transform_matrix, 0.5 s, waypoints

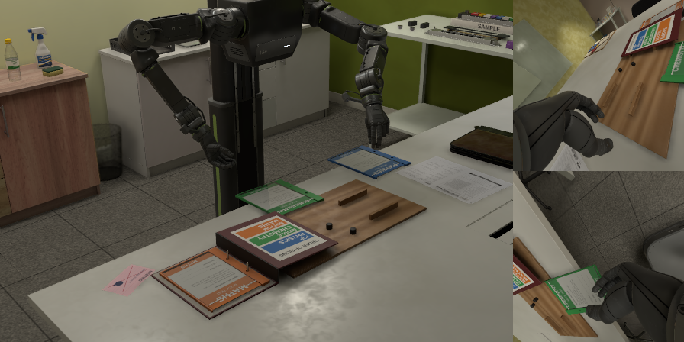R 327 -404 109, 96 28 -10, -10 -3 -99, 22, tips 12 22 105, 18 56 105, 3 57 106, -11 57 102, -23 59 92. L 624 -66 148, 7 -5 -100, -82 56 -9, 34, tips 12 -16 104, 20 -63 106, 5 -63 105, -8 -34 56, -18 -33 50. Base. Camera 1803 -1614 920, -68 61 -41, 68 74 -3
right matrix: 0.279 -0.096 0.955 0.327 -0.960 -0.029 0.277 -0.404 0.001 -0.995 -0.101 0.109; gripper: 0.022; thumb: 0.012 0.022 0.105; index: 0.018 0.056 0.105; middle: 0.003 0.057 0.106; ring: -0.011 0.057 0.102; little: -0.023 0.059 0.092
left matrix: -0.565 -0.822 0.072 0.624 -0.825 0.563 -0.048 -0.066 -0.001 -0.087 -0.996 0.148; gripper: 0.034; thumb: 0.012 -0.016 0.104; index: 0.020 -0.063 0.106; middle: 0.005 -0.063 0.105; ring: -0.008 -0.034 0.056; little: -0.018 -0.033 0.050
base: 0.000 0.000 0.000

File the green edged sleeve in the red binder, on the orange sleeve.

right matrix: 0.279 -0.096 0.956 0.326 -0.960 -0.027 0.278 -0.405 0.000 -0.995 -0.099 0.109; gripper: 0.021; thumb: 0.013 0.022 0.105; ring: -0.011 0.057 0.103
left matrix: -0.572 -0.817 0.073 0.623 -0.820 0.570 -0.047 -0.067 -0.004 -0.087 -0.996 0.149; gripper: 0.035; ring: -0.009 -0.034 0.056; little: -0.018 -0.033 0.051
base: -0.005 0.027 0.001
